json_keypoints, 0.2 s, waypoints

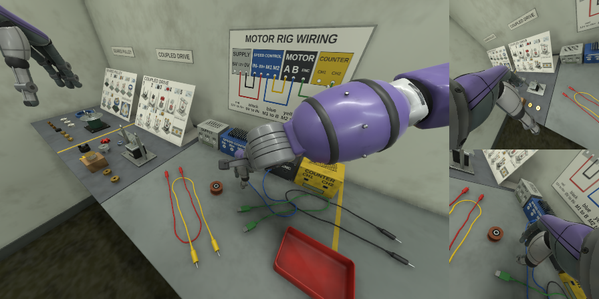R 488 -125 94, 0 0 -100, 100 -6 0, 28, tips 15 25 124, 24 69 125, 6 69 125, -10 40 66. L 541 251 364, 0 0 -100, -100 0 0, 96, tips 15 12 123, 21 -106 124, 4 -106 125, -13 -107 122. Base. Camera 182 -16 444, 79 -15 -59, -18 -98 0
{"right": {"points": [488.0, -124.8, 213.7, 464.3, -123.1, 93.6, 512.6, -126.1, 93.8], "thumb": [14.9, 25.2, 124.2], "index": [24.2, 68.6, 125.0], "middle": [6.4, 68.6, 125.1], "ring": [-9.9, 40.4, 66.0]}, "left": {"points": [541.1, 251.4, 483.5, 483.4, 250.9, 363.4, 599.4, 250.8, 363.7], "thumb": [15.1, 12.0, 123.1], "index": [21.1, -105.7, 124.2], "middle": [4.0, -106.2, 125.3], "ring": [-12.5, -106.9, 121.5]}, "base": [0.0, 0.0, 0.000]}

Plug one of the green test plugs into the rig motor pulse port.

{"right": {"points": [489.1, -125.1, 213.0, 465.3, -123.4, 92.9, 513.6, -126.4, 93.1], "thumb": [15.1, 25.3, 124.2], "index": [24.1, 68.2, 125.0], "middle": [6.3, 68.4, 125.1], "ring": [-9.9, 40.0, 65.3]}, "left": {"points": [542.4, 251.2, 483.0, 484.5, 250.8, 363.0, 600.5, 250.7, 363.1]}, "base": [-26.4, -27.8, 0.038]}
